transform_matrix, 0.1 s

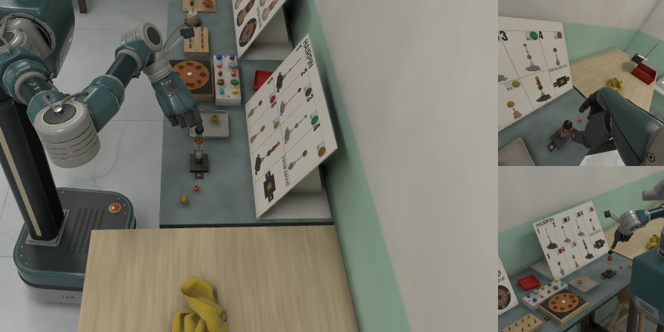R 462 -175 179, 28 17 -95, 53 -85 0, 23, tips 15 21 125, 15 73 125, 6 44 74, -10 40 66, -22 39 60. Base. Camera 560 -1099 1069, 4 66 -75, 100 4 8
matrix: 0.799 0.534 0.275 0.462 0.507 -0.845 0.169 -0.175 0.323 0.004 -0.946 0.179; gripper: 0.023; thumb: 0.015 0.021 0.125; index: 0.015 0.073 0.125; middle: 0.006 0.044 0.074; ring: -0.010 0.040 0.066; little: -0.022 0.039 0.060
base: 0.000 0.000 0.000

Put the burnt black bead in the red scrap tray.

matrix: 0.804 0.529 0.274 0.470 0.498 -0.849 0.176 -0.166 0.326 -0.005 -0.946 0.156; ring: -0.010 0.041 0.066
